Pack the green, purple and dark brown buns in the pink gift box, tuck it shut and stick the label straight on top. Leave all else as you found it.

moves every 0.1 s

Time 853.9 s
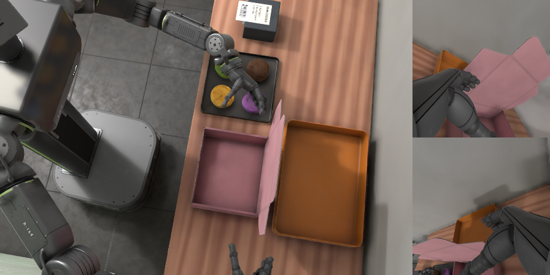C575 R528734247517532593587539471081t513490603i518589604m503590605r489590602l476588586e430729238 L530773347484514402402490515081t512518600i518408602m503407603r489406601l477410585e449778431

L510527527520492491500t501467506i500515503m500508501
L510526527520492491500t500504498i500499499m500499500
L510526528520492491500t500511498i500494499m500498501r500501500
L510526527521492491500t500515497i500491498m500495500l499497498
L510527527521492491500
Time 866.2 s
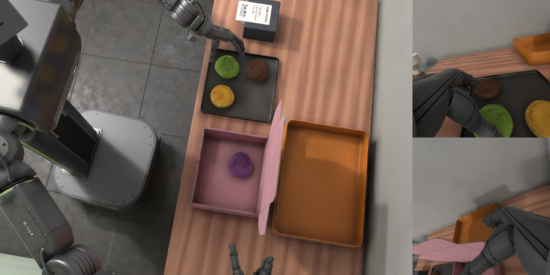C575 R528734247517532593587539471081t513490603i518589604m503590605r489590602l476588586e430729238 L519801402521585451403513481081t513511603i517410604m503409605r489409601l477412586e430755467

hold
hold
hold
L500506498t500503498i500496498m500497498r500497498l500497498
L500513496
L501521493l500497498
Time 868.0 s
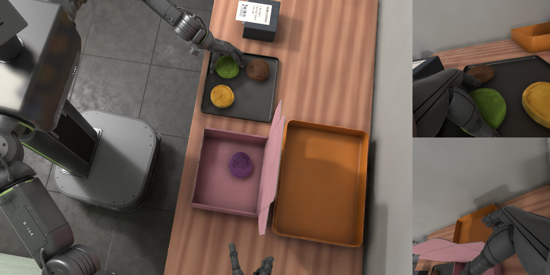C575 R528734247517532593587539471081t513490603i518589604m503590605r489590602l476588586e430729238 L520816399521585451403513481081t513513602i517413605m503408603r489407600l477409584e429766459

Lt500488503i500512501m500511502r500511502l500509506
Li500506500m500510501r500510501l500508505
Li500504500m500506501l500507504
Lm500506500r500506500l500503502
Ll500503501
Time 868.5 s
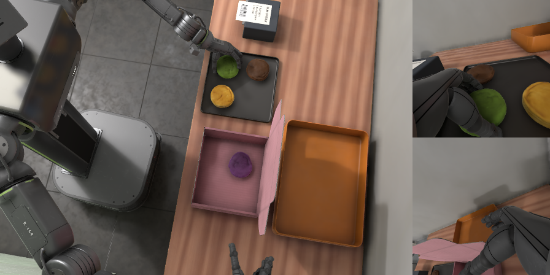C575 R528734247517532593587539471081t513490603i518589604m503590605r489590602l476588586e430729238 L520816399521585451403513481069t513503604i517422605m503420605r489419602l477420590e429766460

Lt500498500i501500500m501500500r500505500l500502501
Lt500493501i500503500m500501500r500506500l500504502
Lt500491501i500504500
Ll500503501
Lt500494500i500503500m500502500r500502500l500502500
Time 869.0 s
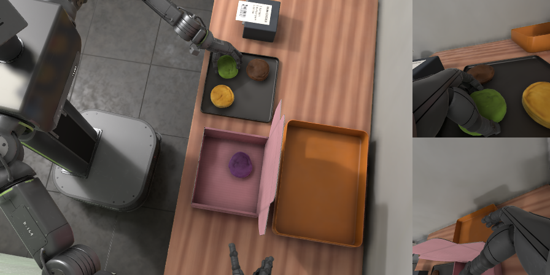C575 R528734247517532593587539471081t513490603i518589604m503590605r489590602l476588586e430729238 L520816399521585451403513481060t513496605i517426605m503422605r489426602l477425592e429766460

Lt500495500i500503500m500502500r500502500l500502500
Lm500503500r500503500l500502500
Lr500504500l500502500
Lt500499500l500502500
L499498501
L499495501t499500500l500501500
L499490501
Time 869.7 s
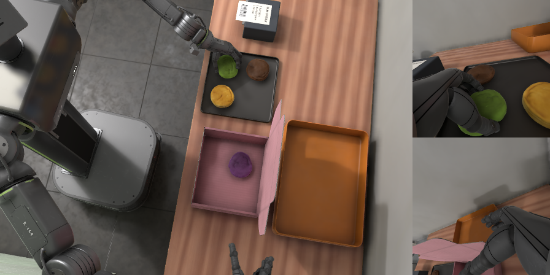C575 R528734247517532593587539471081t513490603i518589604m503590605r489590602l476588586e430729238 L520816399521585451403513481057t513495605i517427605m503424605r489430602l477429592e429766460

L499482500
L499473500t500500499e507485510
L499462498500501500500
L499455493500503500500t500499500r500502500
L497456478500507500500m500502500r500503500l500501500
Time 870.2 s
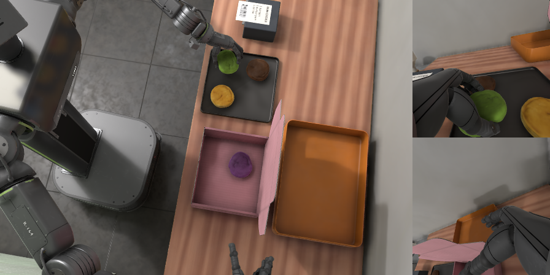C575 R528734247517532593587539471081t513490603i518589604m503590605r489590602l476588586e430729238 L520805398521585451403514482058t513497604i517428605m503424605r489430602l477430592e431760464

L496462463500512500500
L494473450500517500500t500498500
L493483442500521500500
L493490438499522500500
L493492436499523500500
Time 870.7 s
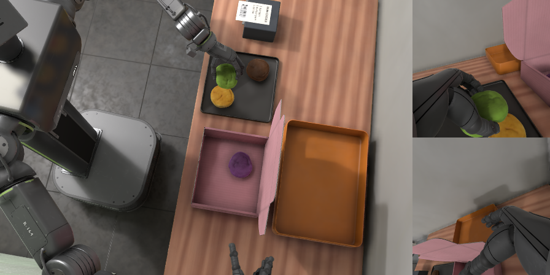C575 R528734247517532593587539471081t513490603i518589604m503590605r489590602l476588586e430729238 L518793378509585448401513505057t513496604i517428605m503426605r489432602l477430592e441760459

L493493435499523500500
L493493435500523500500
L493494435500522500500
L493494435500522500500
L493495436500521500500e534504456
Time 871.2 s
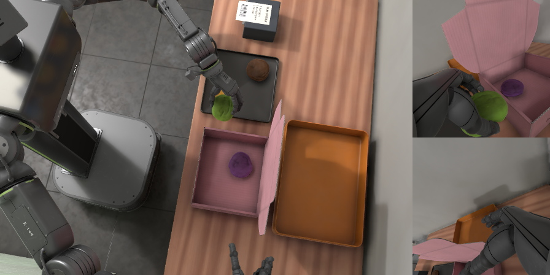C575 R528734247517532593587539471081t513490603i518589604m503590605r489590602l476588586e430729238 L515790351491585448408513536057t513496604i517428605m503426605r489432602l477430592e455765444

L493496436499520500500i500501500e532502454
L493498438499518499500
L493500440499516499500
L493502442500515499500l500501500
L493504444500513500500t500498500
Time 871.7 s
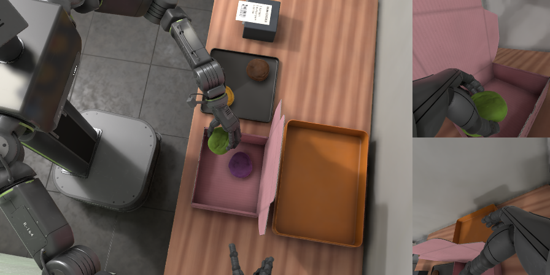C575 R528734247517532593587539471081t513490603i518589604m503590605r489590602l476588586e430729238 L513790325478585452420513559056t513496604i517429605m503426605r489432602l477431592e467766425

L493504447500511500500
L494505452500509500500
L495504462500507500500m500501500
L496503473499505500500
L497501485499503500500
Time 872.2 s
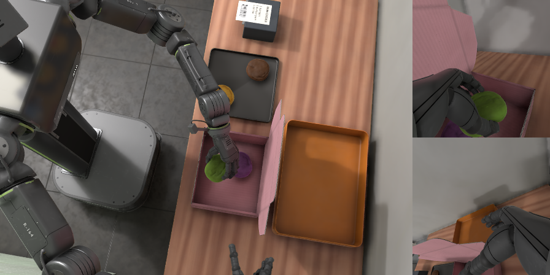C575 R528734246517532593587539471081t513490603i518589604m503590605r489590602l476588586e430729238 L511792306472585456429513569056t513496604i517429605m503426605r489432602l477431592e471765408

Li500501500r500502500
L499499499
L499499501500500499500
hold
Lt500498500
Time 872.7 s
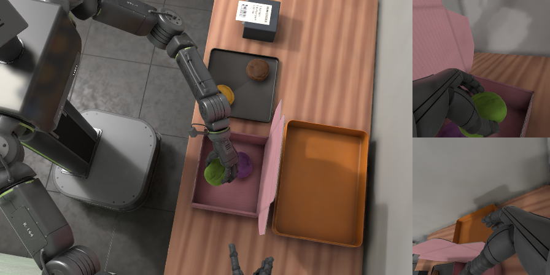C575 R528734247517532593587539471081t513490603i518589604m503590605r489590602l476588586e430729238 L510792304472585456430513570055t513496604i517429605m503426605r489433602l477431592e471765406

hold
Lm500501500
Ll500501500
hold
L499499502
Li500501500
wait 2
L499509502m500501500
L499519501
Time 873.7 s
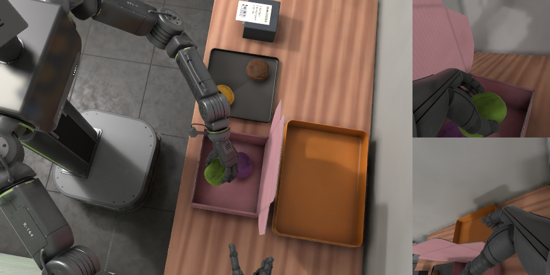C575 R528734247517532593587539471081t513490603i518589604m503590605r489590602l476588586e430729238 L510794304472585456430513570054t513495604i517430605m503427605r489433602l477432592e471765406

L499531501t500498500
L499537501
L498540501
L498539501500500500500r500502500
L498533502m500501500
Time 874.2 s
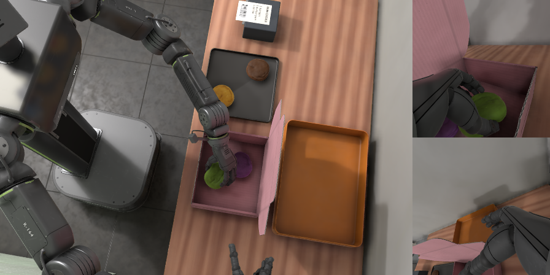C575 R528734247517532593587539471081t513490603i518589604m503590605r489590602l476588586e430729238 L510810304471585456430513570054t513495604i517430605m503427605r489433602l477432592e467770404

L499525502
L499515502l500501500
Li500501500
L499502501
hold
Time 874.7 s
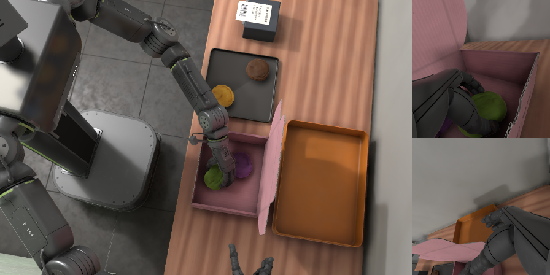C575 R528734247517532593587539471081t513490603i518589604m503590605r489590602l476588586e430729238 L510815304471585456430513570053t513495604i517431605m503427605r489434602l477433592e466771402

hold
hold
Lt500500501i500499500m500499500r500499500l500498500
Lt500507500i500490500m500492500r500489501l500491499
Lt500514499i500482499m500484500r500479500l500483496
Lt500515498i500482498m500484499r500481499l500483494
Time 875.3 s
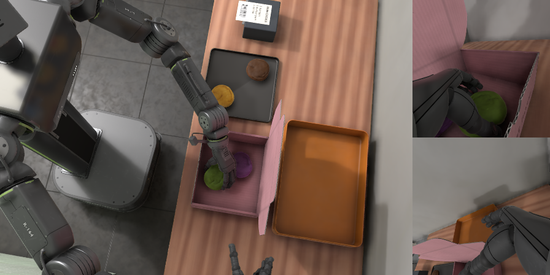C575 R528734247517532593587539471081t513490603i518589604m503590605r489590602l476588586e430729238 L510815304472585456430513570076t513505604i517416605m503415606r489418603l477419589e466771402

Lr500487498l500489495
Lr500493499l500495497
Ll499496498
Ll499497498
L499494501
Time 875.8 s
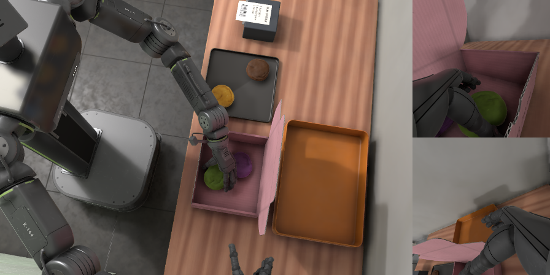C575 R528734247517532593587539471081t513490603i518589604m503590605r489590602l476588586e430729238 L510815304472585456430513570081t513512603i517409604m503409604r489408602l477412586e466771402

L499485501
L499473501e509491506
L499461501
L500453504
L502447509499499500500
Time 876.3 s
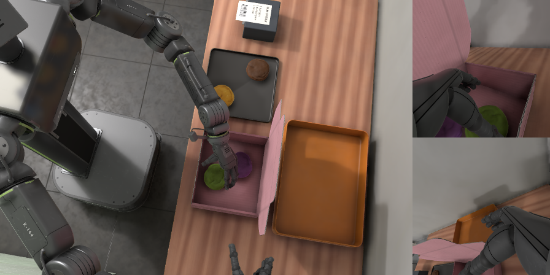C575 R528734247517532593587539471081t513490603i518589604m503590605r489590602l476588586e430729238 L510802304472585456430513570081t513512603i517409604m503409604r489408602l477413586e469768405

L506455522499496500500
L512469539498492501500
L517485553498490501500
L520497562497488501500
L521503564497487501500
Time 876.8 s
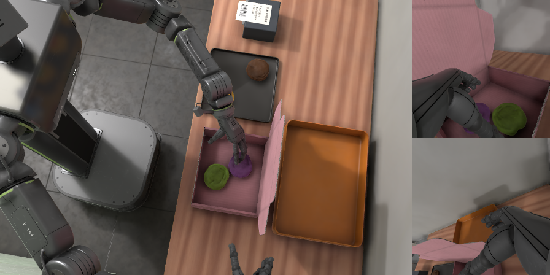C575 R528734247517532593587539471081t513490603i518589604m503590605r489590602l476588586e430729238 L517792322477584450421515560081t513512603i517409604m503409604r489408602l477413586e469766420

L521506565497487501500
L521507565497487501500
L522508565498487500500e484492541
L522507565498486500500e485490538
L522507565498486500500
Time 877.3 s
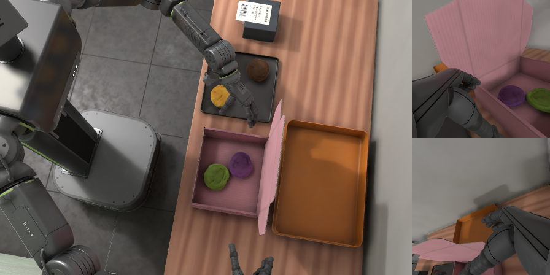C575 R528734247517532593587539471081t513490603i518589604m503590605r489590602l476588586e430729238 L527795349487581443411516543081t513512603i517409604m503409604r489408602l477413586e461764438

L522507564497486501500
L522507564497487501500
L522507564497487500500
L521507565497487500500
L521507564498486500500
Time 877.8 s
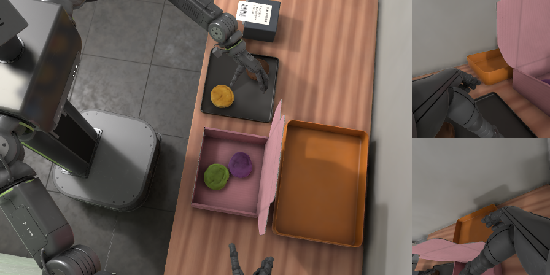C575 R528734247517532593587539471081t513490603i518589604m503590605r489590602l476588586e430729238 L536798376498579438404517524081t513512603i517409604m503409604r489408602l477413586e455759451

L521506563498486501500
L519506558498488501500
L516505550498489500500
L512504538499492500500
L508503525499494500500
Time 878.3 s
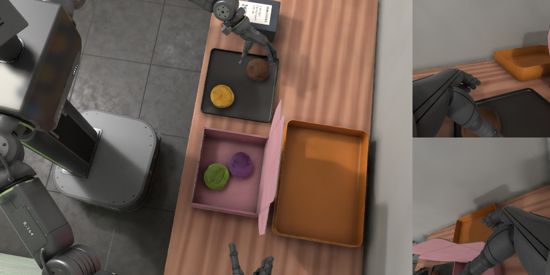C575 R528734247517532593587539471081t513490603i518589604m503590605r489590602l476588586e430729238 L544801398507577436402516509081t513512603i517409604m503409604r489408602l477413586e451757456

L505501517
L503501512500497500500
L502500509
hold
hold
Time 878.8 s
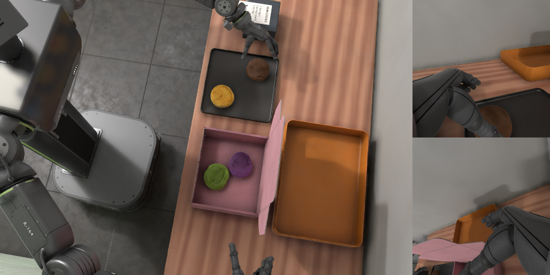C575 R528734247517532593587539471081t513490603i518589604m503590605r489590602l476588586e430729238 L546801402509577437401516505081t513512603i517409604m503409604r489408602l477413586e450757457

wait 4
L499499499
L499499498
hold
hold
L499499500
hold
hold
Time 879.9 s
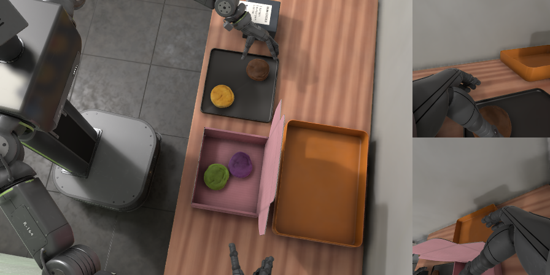C575 R528734247517532593587539471081t513490603i518589604m503590605r489590602l476588586e430729238 L546801401509577437401516505081t513512603i517409604m503409604r489408602l477413586e450757457

L499508496t500501499i500499499m500499499r500499499l499495497
L500518492
L500528488
L500531488l500499499
L500529490i500499500
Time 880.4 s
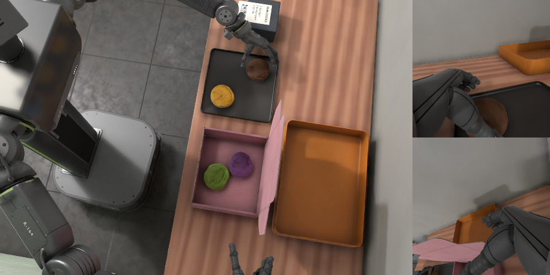C575 R528734247517532593587539471081t513490603i518589604m503590605r489590602l476588586e430729238 L546810398509577436401516505081t513513602i517408603m503408603r489407601l476409583e451761452

L499524494l500501500
L499515497
hold
L499503500
hold
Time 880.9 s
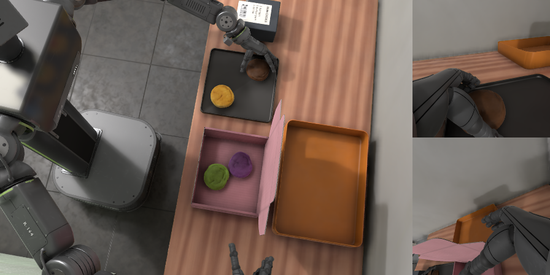C575 R528734247517532593587539471081t513490603i518589604m503590605r489590602l476588586e430729238 L546816397509577437401516505081t513513602i517408603m503408603r489407601l476409583e451765448

hold
hold
Lt500496502i500507503m500504502r500506501l500504503
Lt500490503i500512503m500510502r500511501l501508506
Lt500489502i500512502m500511501r500510501l501508505
Lt500491501i500510500m500511500r500507501l500506503
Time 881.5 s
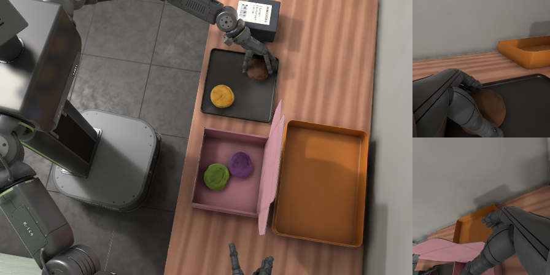C575 R528734247517532593587539471081t513490603i518589604m503590605r489590602l476588586e430729238 L546816397509577437401516505071t513504604i517421607m503418605r489418602l477417588e451765448

Lt499496500m500505500r500506500l500504502
Lt499495500i500501499m500505500r500505500
Li500499500m500502500r500507500l500505502
Lt500491500i500502500m500503500l500507502
Lt500492500i500503500r500505500
